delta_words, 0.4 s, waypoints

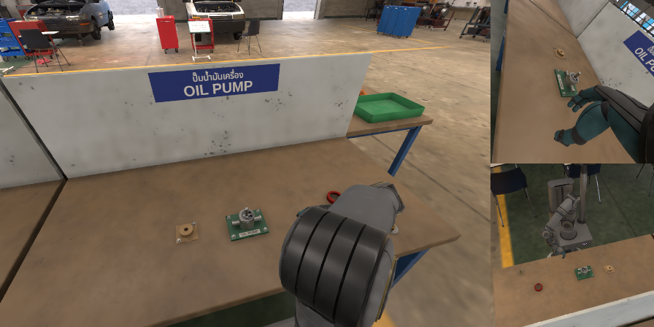R 186 526 362, -2 100 2, -81 -2 58, 46, tips 13 10 105, 20 68 105, 6 69 105. Base. Camera 1434, 0 62 78, 100 0 0

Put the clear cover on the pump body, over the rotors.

R right 177 down 27 away 12 tipnear 1 cw 16 tipright 1 close 1t500500500i500500500m500500500 B500500500
